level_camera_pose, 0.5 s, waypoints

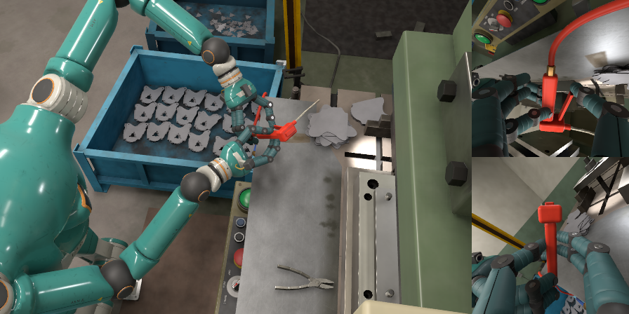R 85 999 670, 78 2 63, 44 69 -57, 9, tips 0 -12 144, 12 14 146, -12 14 146. L 64 1025 702, 50 64 -58, 70 9 70, 58, tips 0 38 145, 12 -37 146, -12 -37 146. Camera 2011, 0 85 52, 100 0 0
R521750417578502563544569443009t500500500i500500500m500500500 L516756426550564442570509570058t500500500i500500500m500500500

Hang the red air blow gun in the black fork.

R521750417578502563545569442000t500529483i500474487m500476487 L512747432536575444582503556059t500501500m500499500
